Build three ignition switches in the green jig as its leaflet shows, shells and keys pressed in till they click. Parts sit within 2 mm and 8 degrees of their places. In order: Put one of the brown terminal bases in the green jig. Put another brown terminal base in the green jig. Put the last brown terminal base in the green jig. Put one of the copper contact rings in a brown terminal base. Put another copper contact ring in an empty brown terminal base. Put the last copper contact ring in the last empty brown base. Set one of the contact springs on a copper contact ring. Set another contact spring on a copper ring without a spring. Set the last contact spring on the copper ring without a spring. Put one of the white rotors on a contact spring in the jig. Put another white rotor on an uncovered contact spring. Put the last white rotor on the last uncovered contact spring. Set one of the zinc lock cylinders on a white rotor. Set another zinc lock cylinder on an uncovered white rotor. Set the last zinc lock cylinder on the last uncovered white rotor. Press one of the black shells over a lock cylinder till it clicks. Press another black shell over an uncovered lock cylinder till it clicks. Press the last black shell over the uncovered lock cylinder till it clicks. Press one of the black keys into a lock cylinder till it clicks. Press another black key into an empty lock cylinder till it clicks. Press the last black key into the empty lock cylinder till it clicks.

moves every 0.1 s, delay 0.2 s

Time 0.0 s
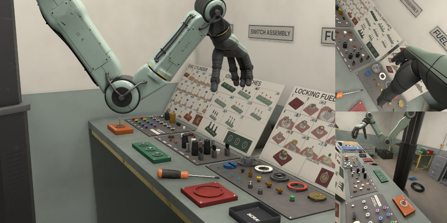C513 R545553582500600500565500576115t519487648i527625649m505626650r484626645e467556556

hold
B500500503
B500500511
B500500522
B500500533
R499500502 B500500542
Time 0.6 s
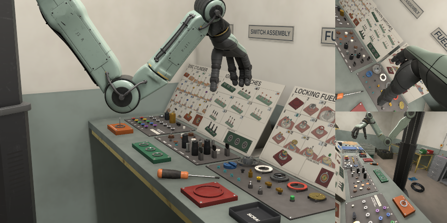C513 R544553585500600500563500577115t519487648i527625649m505626650r484626645e467556557

B500500550
B500500556
B500500559
B500500561
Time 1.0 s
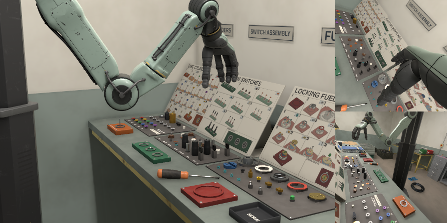C513 R537554604500600500552500585115t519487648i527625649m505626650r484626645e465556565

B500500561
B500500559
B500500554
B500500548
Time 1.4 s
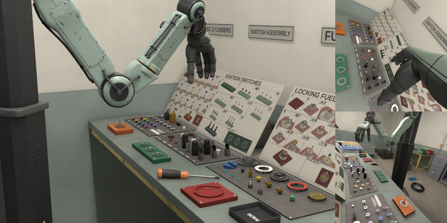C513 R523554628500600500535500594115t519487648i527625649m505626650r484626645e459556577

B500500541
B500500532
B500500521
B500500510
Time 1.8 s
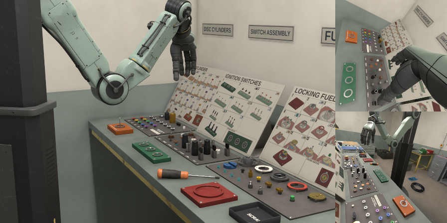C513 R511554643500600500523500597115t519487648i527625649m505626650r484626645e453556585

R501500499 B503500506
B509500511
B518500522
B526501534
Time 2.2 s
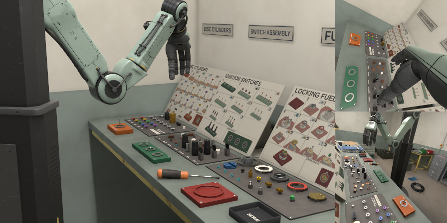C513 R506553649500600500518500598115t519487648i527625649m505626650r484626645e451556588

R499501505 B532501543
B538502549
B543502556
R499500500 B546502559
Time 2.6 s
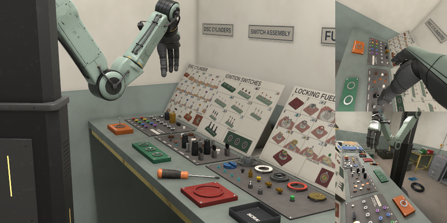C513 R495554672500600500507500600115t519487648i527625649m505626650r484626645e448556603

B547503561
B546503562
B545503558
R499499499 B542502553
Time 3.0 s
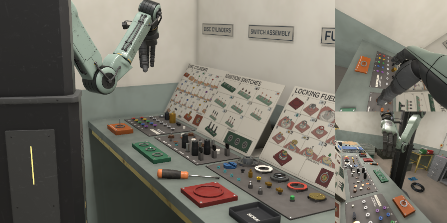C513 R471554708500600500488500599115t519487648i527625649m505626650r484626645e439556630

B537502547
B531501540
R501499498 B524501531
B516501521
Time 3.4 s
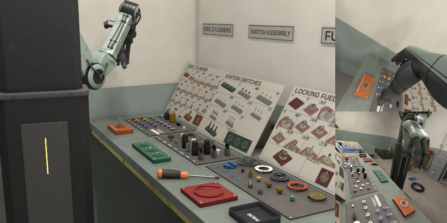C513 R445554735500600500473500596115t519487648i527625649m505626650r484626645e425556654

B508501510
R502499497
hold
hold
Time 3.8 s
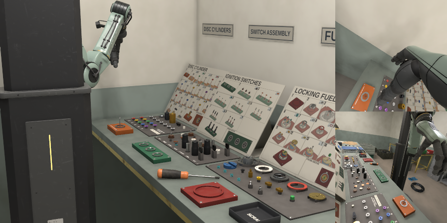C513 R436554743500600500468500595115t519487648i527625649m505626650r484626645e419556663

hold
hold
hold
hold
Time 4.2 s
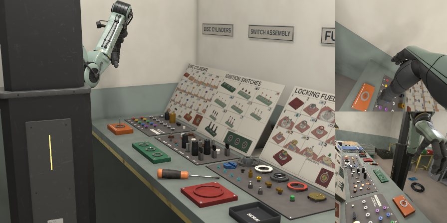C513 R437554742500600500468500595115t519487648i527625649m505626650r484626645e419556663

B500500500
Ri499500500m500497500
Ri497500500m500477497r500485501
Ri495500500m501444479r500454492
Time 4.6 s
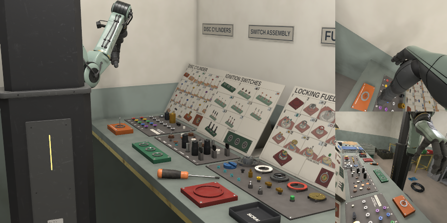C513 R437553742500600500468500595115t519487648i527625649m505626650r484626645e419556663

Ri494500499m502434451r502428461
Rm502454447r503440441
Ri497502499m502483463r503471449
hold
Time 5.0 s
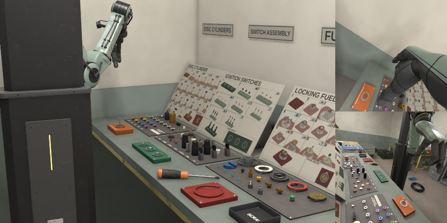C513 R437554742500600500468500595085t519487648i521622650m507560615r484562623e419556663

Rm500500495r500499492
Rt500501500i500499500r500501494
R504502493500503500500t500504501i500494501
R510506483500507500500t500507501i500491501r500501497
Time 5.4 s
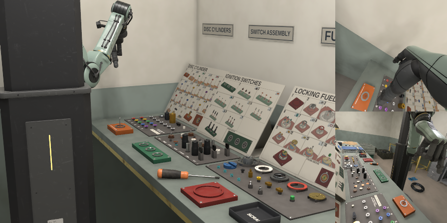C513 R437554742500600500468500595083t520487648i519625648m508553590r487547584e419556663

R517510471500512500500t500509501i500491501
R523513462500516500500t500510500i500490500
R525515458500518500500t500511500i500490500
R525516457500519500500t500511500i500489500
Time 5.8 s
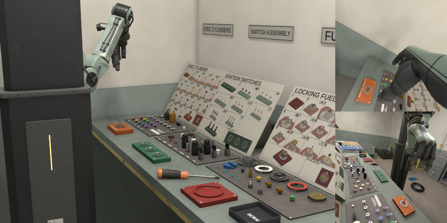C513 R443557733500600500481500598069t520496649i520614650m507553590r487549580e418559656

R525516457499519500500t500510500i500490495
R525516458499518500500t500510495i501489489
R525515458499518499500t501511487i502490484
R526515457499519499500t501510484i502491486
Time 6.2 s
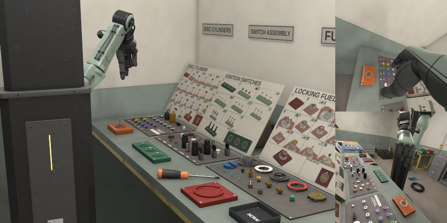C513 R453563716500600501507499600051t520507649i520601649m507553590r487549580e413566641

R526516457499519500500i502491492
R525516458499518500500t501506491i501491496
R526516458499519499500t501507495i501494499
R526516457499519499500t501510497i500496500
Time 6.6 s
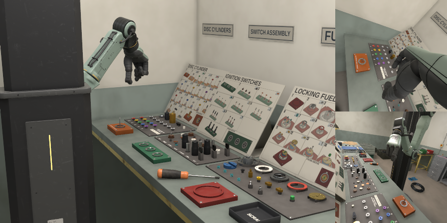C513 R465570695499600501538499593030t521521633i522586631m507553590r487549580e407569629

R525515457499518499500t499500501i500498499
R525515458499518500500t500495501i500499500
R526516458499519500500t500497500i500499500
R527516457498519499500t501503499
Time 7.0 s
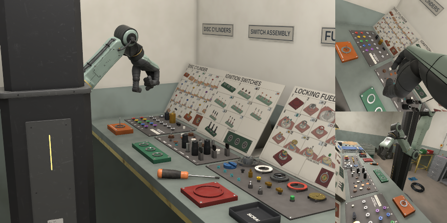C513 R477577676500600501562499578020t521527630i523581630m507553590r487549580e399571621

R526516457498519499500t501506499
R525516458499519499500t500506499
R523514463499517499500t500503499i500496499m500500499
R519511470499513500500t500499500i500499500m501500500
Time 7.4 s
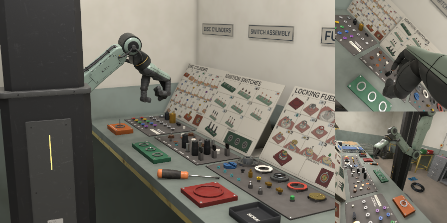C513 R488584658500600501582500557019t522529629i523581631m507553590r487549580e395571619

R512507481499508500500t500501500
R504503493499503499500i500502500m500500501
Ri500501500
hold
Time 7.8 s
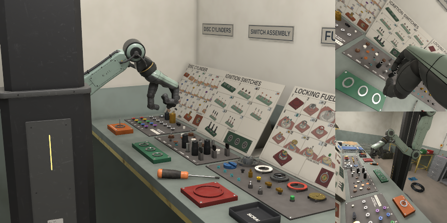C513 R495588646499600501590500543016t522531629i523580630m508553589r487549580e395571618

hold
R507500504499498499500
R517500510498495499500
R528500517496491498500
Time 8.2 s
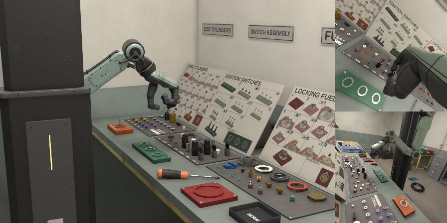C513 R495588646500600500590500543016t522532628i523581630m508553590r487549580e394571618

R538500522495487497500
R542501525494486496500
R543502526494486496500
R541508524495486495500
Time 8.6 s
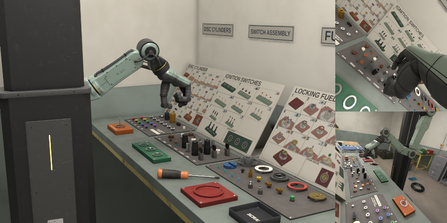C513 R509588654504600494582500557016t522532628i523581630m508553590r487549580e407570621

R538516523496487495500
R531528519497489496500
R524538514498492496500
R515546509499494497500
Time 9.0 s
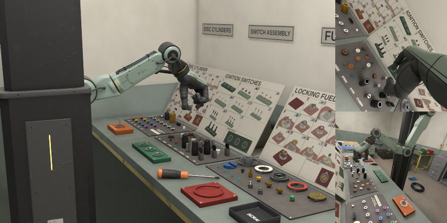C513 R527594665511598487569502572016t522532628i523581630m508553590r487549580e423565626

R508548505500497497500
R503543502501499498500
R500535500
R500522499
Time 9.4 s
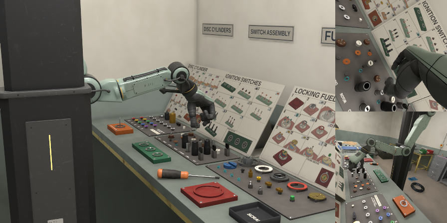C513 R533611668515598486564501577016t522532628i523581630m508553590r487549580e427564627

R499509499500500499500
hold
hold
R501510498
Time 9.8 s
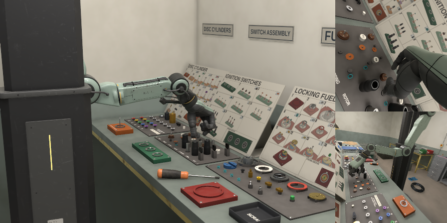C513 R533621669516598486564501577016t522532628i523581630m508553590r487549580e426564627

R502520496500501500500
R502519497
R501513500
R500508500
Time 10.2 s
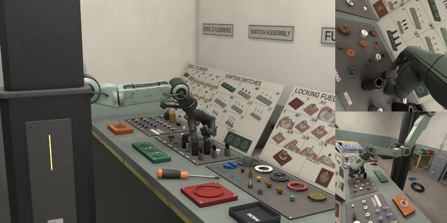C513 R534627667516598486564501577016t522532628i523581630m508553590r487549580e426564627

R499505500
hold
hold
hold
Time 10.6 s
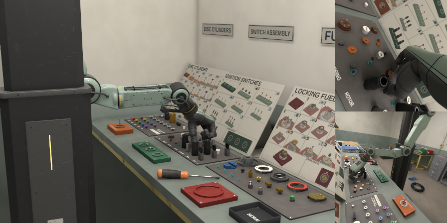C513 R534630667516598486564500577016t522532628i523581630m508553590r487549580e427564627

Rt500503500i500497500
Rt500505500i500495500
R500500500
Ri501495500
Ri501495500
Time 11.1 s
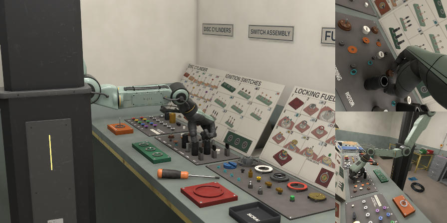C513 R534630668516598486564500577011t522535629i523577630m508553590r487549580e426564627

Rt500497500i500499500
Rt500500499i500499499m500500498r500500499
Rt501503498i501497498m500499496r500500496
Rt501505498i501495498
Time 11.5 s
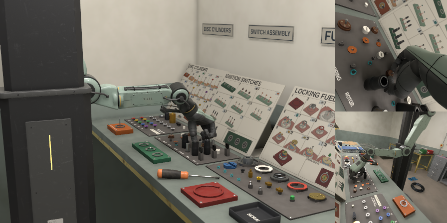C513 R534630668516598486564500577009t522535629i524574631m508553590r487549580e427564627

Rm500500496r500500496
Rt500505498i501494498m500500496r500500497
Rm500500496r500500497
R500498500i501493497m500500496r500501497
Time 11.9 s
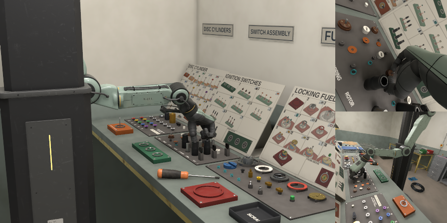C513 R534630667516598486564500577009t523536628i524574630m508552585r487549575e427564627

R500495500m500500496r500501497
R499488500
R498481499500501500500m500500496r500501497
R492475494500505500500
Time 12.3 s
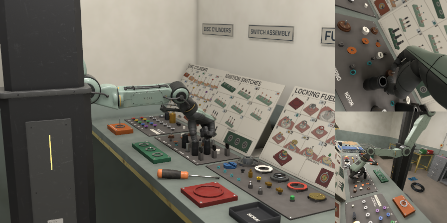C513 R534628667516598486564501577009t523536629i524574631m508552580r487550571e426564627

R484471487500510500500
R477474482500513500500m500502499r500501498
R473482479500515500500
R472490477500517501500
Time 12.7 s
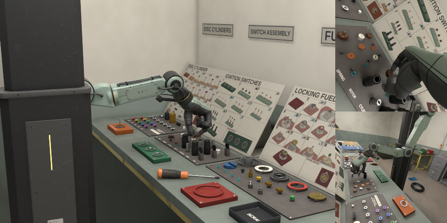C513 R530619665515598485570500571009t523536629i524574631m508552577r487551569e421566625

R473494477499517501500
R473497478499516500500
R473499478499516500500
R472501477499517501500
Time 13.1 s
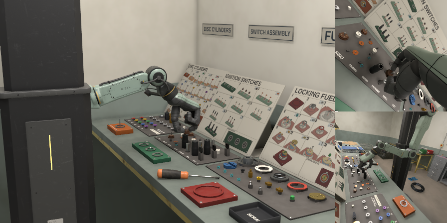C513 R517612654511598482587499550010t523536629i524574631m508554576r486551567e407570622

R472501477499517501500
R472503477499517500500
R473505478499516500500
R473509478499516501500
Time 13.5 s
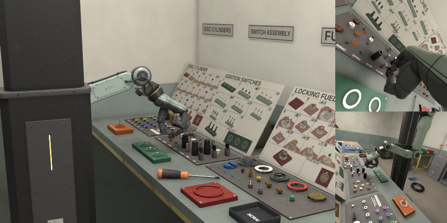C513 R504612643506598480596500527010t523536629i524574631m508554576r486551567e394571618

R472514478499516501500
R477519481499513500500
R486524488499508500500
R494520495500504501500
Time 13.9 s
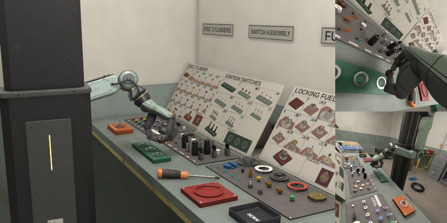C513 R492617634501598479600500503010t523536629i524574631m508554576r486551567e382571614

R499510499
R500502500
R500499500499500500500
hold
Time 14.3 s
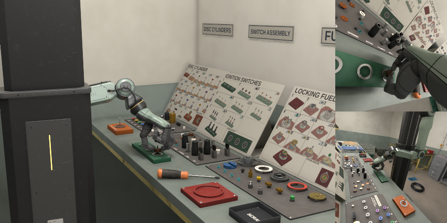C513 R490624631499598479600501497010t523536629i524574631m508554576r486551567e378570613

R500500500
R500502500500501500500
R499504500500502500500
R499505500500502500500
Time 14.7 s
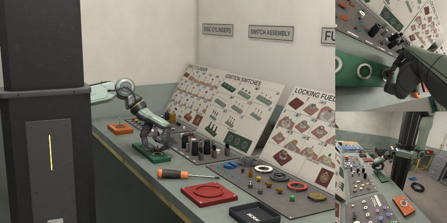C513 R490624631499598478600501497010t523536629i524574631m508554576r486551567e378570613

R499505500
R500504500
R500504500
hold
